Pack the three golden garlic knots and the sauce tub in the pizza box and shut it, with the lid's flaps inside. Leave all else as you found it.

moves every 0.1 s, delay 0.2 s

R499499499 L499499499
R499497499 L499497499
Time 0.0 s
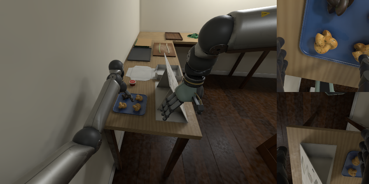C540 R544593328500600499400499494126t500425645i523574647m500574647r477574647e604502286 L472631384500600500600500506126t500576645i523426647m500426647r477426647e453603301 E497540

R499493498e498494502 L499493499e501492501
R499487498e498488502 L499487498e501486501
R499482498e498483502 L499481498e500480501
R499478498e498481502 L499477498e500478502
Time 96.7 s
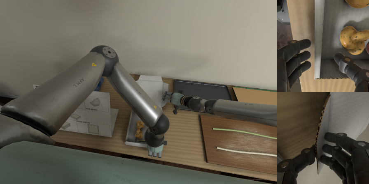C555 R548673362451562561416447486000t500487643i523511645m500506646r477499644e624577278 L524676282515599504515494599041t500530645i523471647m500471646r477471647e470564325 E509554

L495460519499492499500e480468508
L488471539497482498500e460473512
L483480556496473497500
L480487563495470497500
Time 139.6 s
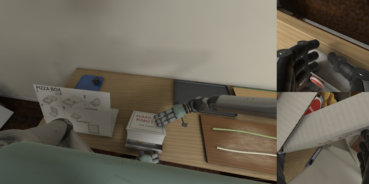C555 R531663319411543486473424441126t500424644i523573646m500573647r477573647e623571282 L519679268550581532414550510015t500517645i523485647m500485646r477486646e417623287 E509554

R501507491510500494500i500502500
R501507492511499494500 Lr500498501
R500507495511498494500e503499496
R499507498509498494500e502503496 Lr500497501
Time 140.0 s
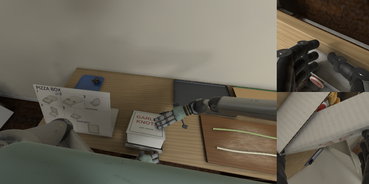C555 R532666317414550492468435431126t500423644i523576646m500575646r477575646e626570279 L519678268550581532414550510015t500517645i523485647m500485646r477486646e417623287 E509554

R499505499505499496500e501503498 Le506496511
R499502499502500498500i500498500e500501500 Lr500498501e515491522
Ri500497500e499501500 Le519488526
R500500499500500500500 Lr500499501e521486526
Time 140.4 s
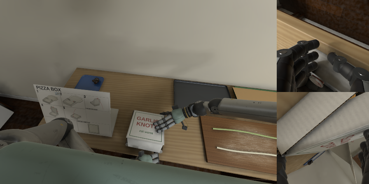C555 R532668316418557496466446423126t500424645i523577646m500575646r477575646e627570278 L519678268550580532414550509015t500517645i523485647m500485646r477484647e421621292 E509554

L500499499e522486525
Ri500497501 L500499499e523485523
L499498498500501500500e513486518
R499500499 L496498496499504500500r500499500e494489510
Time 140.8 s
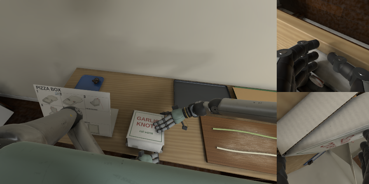C555 R532668316418557496466446423126t500423645i523576645m500575646r477575646e627571277 L519678268550580532414550510015t500517645i523485647m500485646r477484647e428617300 E509554

Rt500501500 L494495492497505501500
L494489487495506501500r500501500
L496486486494506500500r500501500
Ri500497501 L497486488493505500500e460495489
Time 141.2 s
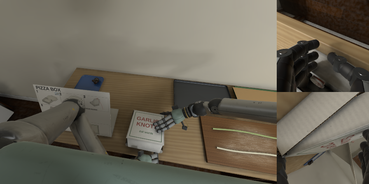C555 R532668316418557496466446423126t500424645i523575645m500575646r477575646e627570277 L518677266551582527414549513015t500517645i523485647m500485646r477484647e425611305 E509554

Ri500497502 L498486489493504501500e460500482
L498486491494504501500e464505475
L501488493494504500500e474509474
Ri500498501 L500490496494503500500
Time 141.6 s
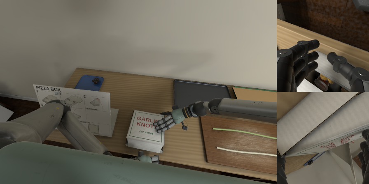C555 R532668316418557496466446423126t500424644i523575646m500575646r477575646e627571277 L518672262552584516415550514015t500517645i523485647m500485646r477484647e414611301 E509554

Rt500499500 L495493500495503501500
L496492500495504501500
L498492500495503502500e512507500
Ri500499500 L498494505496503502500e513506501
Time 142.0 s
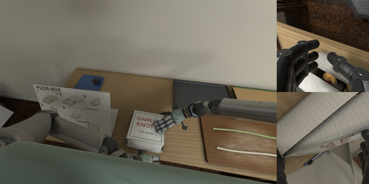C555 R532668316418557496466446423126t500423644i523574647m500575646r477575646e627571278 L517666261552585506415551514015t500517645i523485647m500485646r477484647e406615292 E509554

L499496510496503502500e510502506
L501500511e507498508
Rt500501500 L502503511
Rt500502501i500500501 L501506509
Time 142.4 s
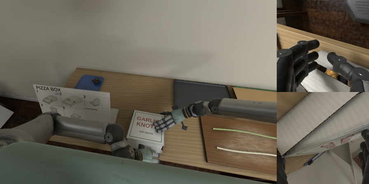C555 R532668316418557496466446423126t500422644i523574646m500575646r477575646e627571278 L517664264551586499415550514015t500517645i523485647m500485646r477484647e409616292 E509554

L500507509
R499500498 L500506509r500500499
R498500496i500499500 L501504510r500501499
R498500495501500500500 L502503511
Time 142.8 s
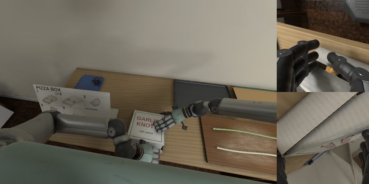C555 R532668316418557496466446423126t500423644i523575647m500575646r477575646e627571278 L518667269550587498414550515015t500517645i523485647m500485646r477484647e409615293 E509554

R498501495i500500499 L501503511
R498502495503499498500 L501503507
R498503494505498497500 L500504503
R498503494506498496500 L499505501
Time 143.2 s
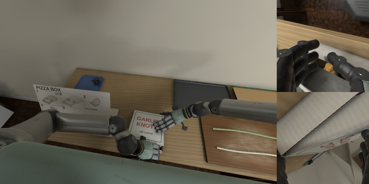C555 R532669315418557497466446423126t500423644i523574646m500575646r477575646e627570277 L519669273550587498414550515015t500517645i523485647m500485646r477485646e408615293 E509554

R499504493506498496500 L499504501
R499505494506498496500 L499503501r500499500
R499506494505498496500i500501500 L499501500
R499506495505498496500t500502500 L500499499
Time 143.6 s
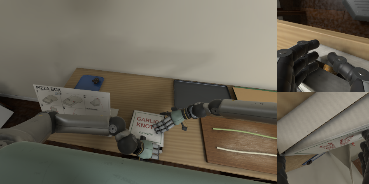C555 R531669315421561499465454418126t500423644i523574646m500575646r477575646e628570277 L519671273550587498414549515015t500517645i523485647m500485646r477486646e407615292 E509554

R500506495505498496500 L500499498r500498501
R500505495504498497500 L499499499
R500504496503499498500e501504497
hold
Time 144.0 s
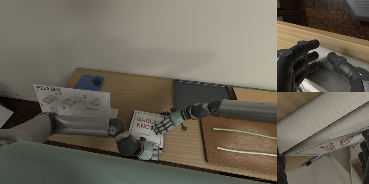C555 R531670315424565501465460416126t500425645i523575646m500575646r477575646e628569277 L519672272550587498415550515015t500517645i523485647m500485646r477486646e407616291 E509554

hold
Rt500501501i500498501m500499501r500499501 L500499499
Rt500497499i500502499m500502499r500502499 L500498495
R500502496502499499500t500496499 L499497490
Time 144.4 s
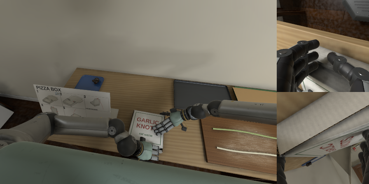C555 R531671315424565502464461415126t500425644i523575646m500575646r477575646e628570277 L518672272550587498415550515015t500517645i523485647m500485646r477485647e407616291 E509554

R499504496505499497500 L498497485
R499505496508499494500t500498499i500502499 L496497482501499500500
R498505495509498493500 L495496481502499500500r500501500
R498505496509498494500 L495496481502499500500
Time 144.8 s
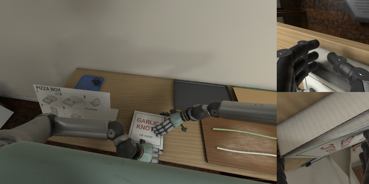C555 R531672314426567504464466413126t500421643i523577645m500577645r477576645e628570276 L518671267550587499414550514015t500517645i523485647m500485646r477484647e406617288 E509554

R498504498506499496500 L496498487
R499501498t500501500
Ri500499500
Ri500498501
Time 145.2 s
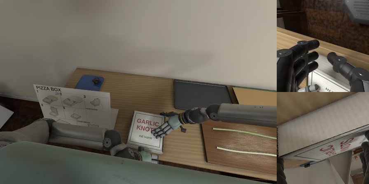C555 R531674313431572509464477410126t500421643i523579644m500577645r477577645e628570277 L516670262550587501414549514015t500517645i523485647m500485646r477485647e405618285 E509554

hold
L499499499501500499500
R501498500i500497501 L499498498t500504500i500496500m500497500r500496500
R502493505i500497501 L498497496501499500500t500507500i500493500m500493500r500492500
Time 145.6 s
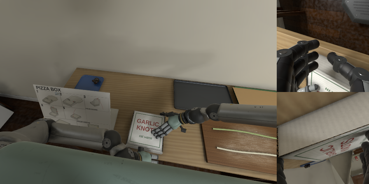C555 R531674313431572509464477410126t500422643i523579644m500577645r477577645e628570276 L516670262550587501414549514015t500517645i523485647m500485646r477485647e404618285 E509554

R506485507i500497501 L498495495t500510500i500490500m500490500r500489500
R512476507i500499501 L498495495t500512500i500489500m500489500r500488500
R519470501i500501500 L497495495501500500500t500512500i500488500m500488500r500488500
R527466497i500501500e519481473 L497495495502499499500t500509500
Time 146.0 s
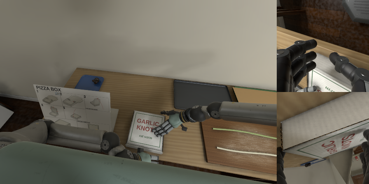C555 R532671315431572509464477410126t500422643i523576645m500577645r477577645e629568276 L516669261550586503414550514025t500522645i523479647m500479646r477479647e404618284 E509554

R533465492e521481465 L497495495t500506500
R539464488e521480458 L497495494
R542464486 L498496496501500500500
R544464485499500500500 L499498498
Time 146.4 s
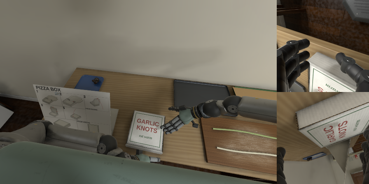C555 R546655314431572510464478410126t500422643i523577645m500577645r477577645e640557259 L515666259551586505415550514048t500533645i523468647m500468646r477468647e402618283 E509554

R533472488
R514486495
R501497499
hold
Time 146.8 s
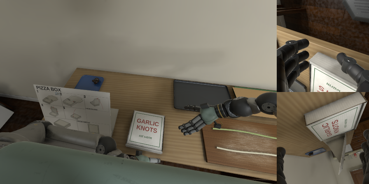C555 R561643309431572510463478410126t500422643i523577645m500577645r477577645e644553244 L514666259551586505414550514049t500534645i523467647m500467646r477467647e401618283 E509554

L498500500
hold
hold
R499499498 L499500497
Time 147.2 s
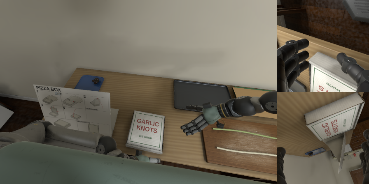C555 R562642309431572509464477410126t500422643i523577645m500577645r477577645e644553243 L515666259551586505415550514049t500534645i523467647m500467646r477467647e402618283 E509554

L498501498
hold
hold
R499499499
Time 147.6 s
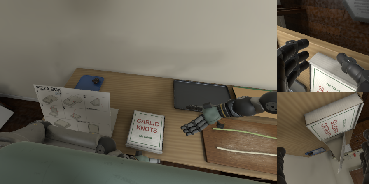C555 R562642309431572509464477410126t500422643i523577645m500577645r477577645e644553243 L514666258551586505414550514049t500534645i523467647m500467646r477467647e401618283 E509554

hold
hold
hold
hold
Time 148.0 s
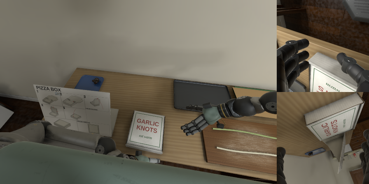C555 R562642309431572509464477410126t500422643i523577645m500577645r477577645e644553243 L514666259551586505415550514049t500534645i523467647m500467646r477467647e401618283 E509554

hold
hold
hold
hold
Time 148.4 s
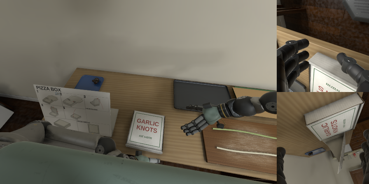C555 R562642309431572509464477410126t500422643i523577645m500577645r477577645e644553243 L514666259551586505415550514049t500534645i523467647m500467646r477467647e401618283 E509554

done
